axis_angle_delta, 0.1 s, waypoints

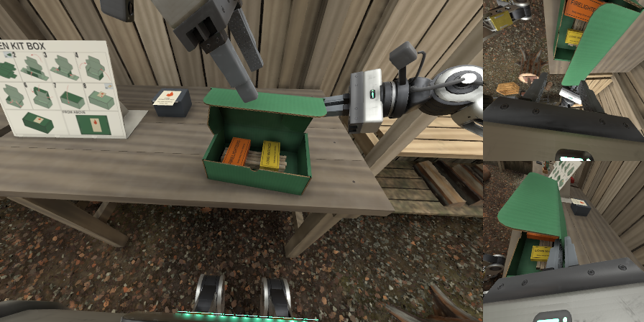R 455 -138 1014, 32 88 -35, 87 -13 47, 7. L 357 1 1121, 13 -49 -86, 97 -12 21, 61. Base. Head 3 48. Camera 118 4 1209, 66 3 -75, 4 -100 0

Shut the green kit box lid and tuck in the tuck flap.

right position: -2.4 0.2 -1.8; rotation: -0.12 -0.99 0.01 13.6; gripper: 0.6
left position: 3.2 -5.8 -4.8; rotation: 0.74 0.27 0.61 0.3; gripper: 6.2
base: 0.0 0.0 0.0
head: -0.1 -0.2
